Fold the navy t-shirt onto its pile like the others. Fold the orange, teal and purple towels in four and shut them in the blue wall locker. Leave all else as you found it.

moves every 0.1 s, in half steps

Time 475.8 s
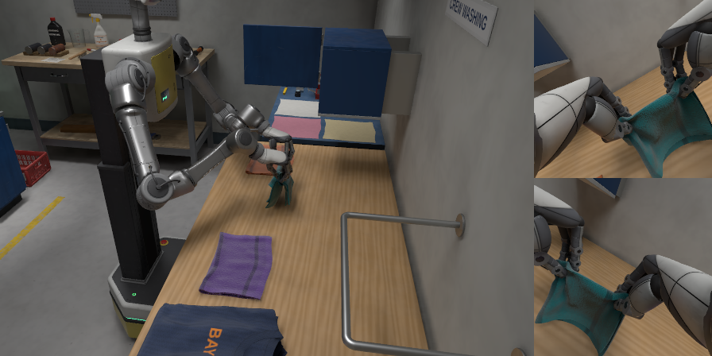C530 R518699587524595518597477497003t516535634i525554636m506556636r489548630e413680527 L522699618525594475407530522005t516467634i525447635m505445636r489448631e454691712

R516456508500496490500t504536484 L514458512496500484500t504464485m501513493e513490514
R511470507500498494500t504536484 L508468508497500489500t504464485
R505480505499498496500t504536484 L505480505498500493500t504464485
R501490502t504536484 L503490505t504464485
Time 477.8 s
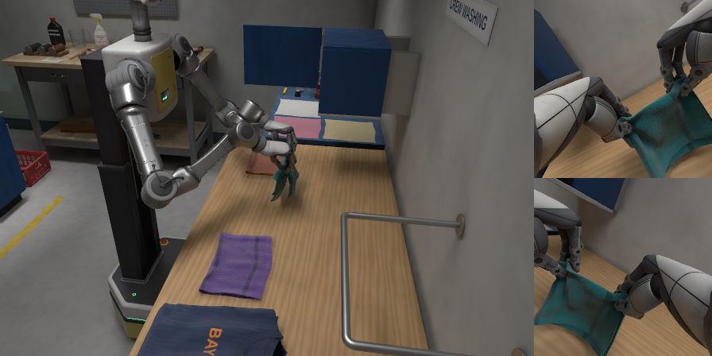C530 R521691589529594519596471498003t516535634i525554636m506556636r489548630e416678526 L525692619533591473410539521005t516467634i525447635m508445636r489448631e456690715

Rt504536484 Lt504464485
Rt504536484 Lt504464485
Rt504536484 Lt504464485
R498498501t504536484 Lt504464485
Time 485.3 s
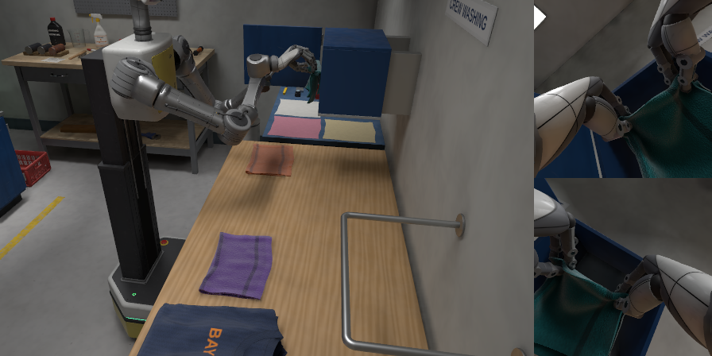C530 R549621672584553507554416500002t516537634i526554636m505557637r489548629e472652591 L551622704597521485480598506003t516464634i525446636m508443638r489447632e438696733

Rt504534485 Lt504467486 B512500500
Rt504534485 Lt504467486 B521500500
R508504492t504534485 Lt504467486 B523500500
Rt504534485 Lt504467486 B516500500
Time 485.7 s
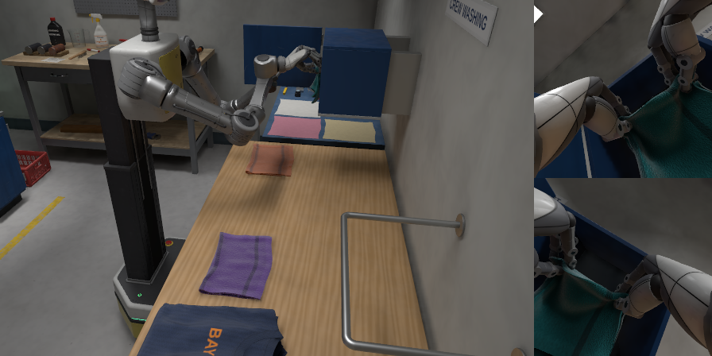C530 R558622670584554507554416500002t516537634i526554636m505557637r489548629e479652590 L560622702596521485479598507003t516464634i525446636m508443638r489447632e445695732

Rt504534485 Lt504467486
Rt504534485 Lt504467486
Rt504534485 Lt504467486
Rt504534485 Lt504467486
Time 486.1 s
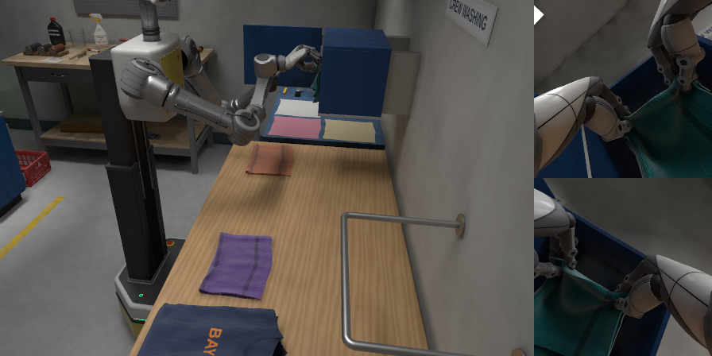C530 R556620671585553507553415500002t516537634i526554636m505557637r489548629e480652590 L558621703597520485480598506003t516464634i525446636m508443638r489447632e446696732

Rt504534485 Lt504467486
Rt504534485 Lt504467486
Rt504534485 Lt504467486
Rt504534485 Lt504467486
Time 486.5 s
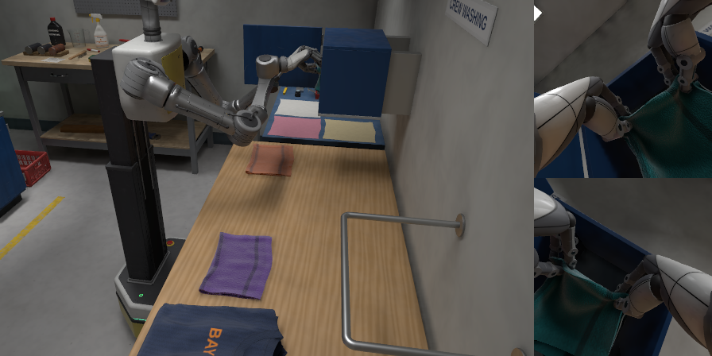C530 R558621670584554507554416500002t516537634i526554636m505557637r489548629e480652590 L560622702597521485480598507003t516464634i525446636m508443638r489447632e446696731

Rt504534485 Lt504467486
Rt504534485 Lt504467486
R499498498500500500500t504534485 L499498498500500500500t504467486
Rt504534485 Lt504467486
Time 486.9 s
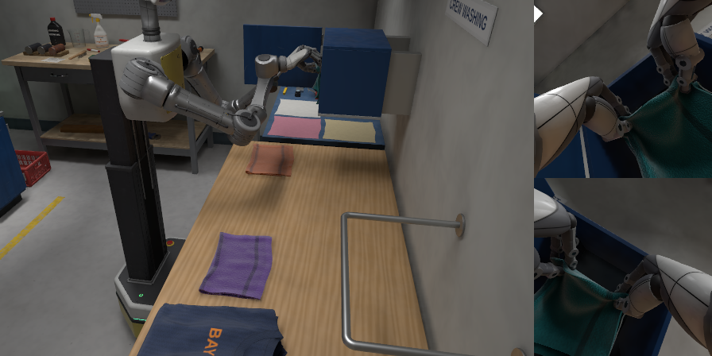C530 R558621671584553507554416500002t516537634i526554636m505556637r489548629e480652590 L559622702597521484480598506003t516464634i525446636m508443638r489447632e446695732

Rt504534485 Lt504467486
Rt504534485 Lt504467486
Rt504534485 Lt504467486
Rt504534485 Lt504467486
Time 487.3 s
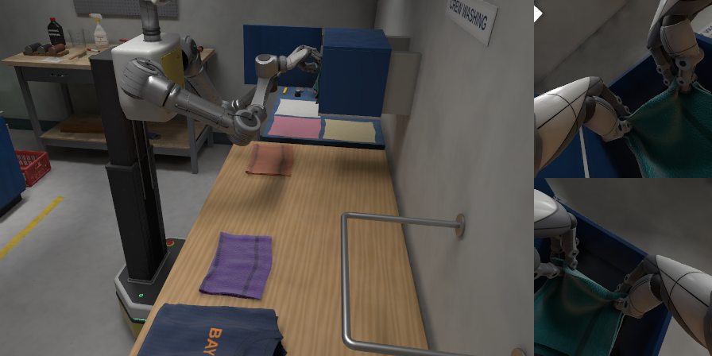C530 R557621671584553507554416500002t516537634i526554636m505556637r489548629e480652590 L559622702597521484480598506003t516464634i525446636m508443638r489447632e446695732

Rt504534485 Lt504467486
Rt504534485 Lt504467486
R499500496t504534485 L498498500t504467486
R503500495t504534485 L502498499t504467486
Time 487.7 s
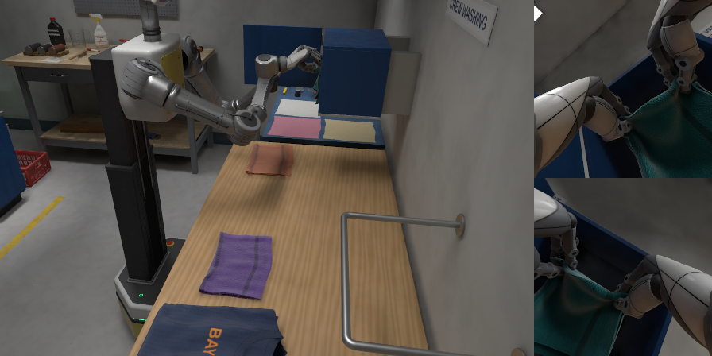C530 R558621671584553507554416500002t516537634i526554636m505556637r489548629e480652590 L559622702597521484480598506003t516464634i525446636m508443638r489447632e446695732

R510498494t504534485 L511498499t504467486
R522498495t504534485 L523500500t504467486
R536500495t504534485 L535500499t504467486
R547500493t504534485 L546498499t504467486
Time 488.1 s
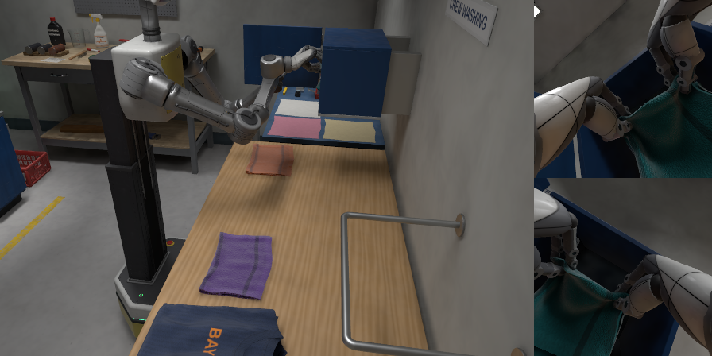C530 R564621671584554507554416500002t516537634i526554636m505556637r489548629e481651590 L566622702597521484480598506003t516464634i525446636m508443638r489447632e450694730

R551500492t504534485e510478502 L552498499500498498500t504467486
R553500493500502498500t504534485e511476505 L552498499t504467486
R553498493t504534485e511476507 L552498497t504467486
R553498493t504534485 L552498497t504467486
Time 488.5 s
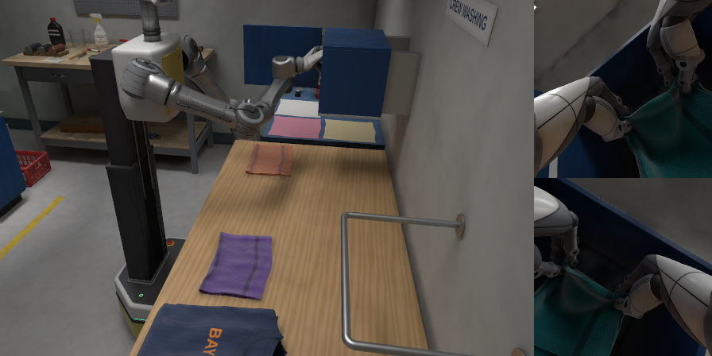C530 R576622670584553506553415499002t516537634i526554636m505556637r489548629e483646592 L578622701597520485480598507003t516464634i525446636m508443638r489447632e458692726

R553496493t504534485 L554498499t504467486
R554498491500500500500t504534485 L554496497501498502500t504467486
R554496491t504534485 L554496497t504467486
R554496491t504534485 L552498497t504467486
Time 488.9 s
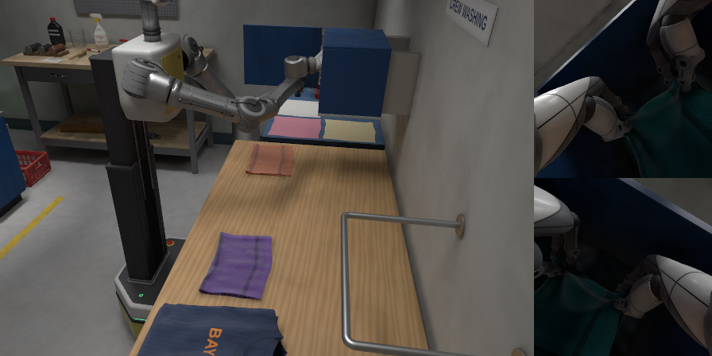C530 R588622670584553506554416500002t516537634i526554636m505557637r489548629e485642595 L590622701597522486479598507003t516464634i525446636m508443638r489447632e466687722

R554498491500500500500t504534485 L552498497500500500500t504467486
R554498491t504534485 L552496497t504467486
R552496490500500500500t504534485e508460525 L552496497t504467486
R548496491t504534485 L548498498t504467486
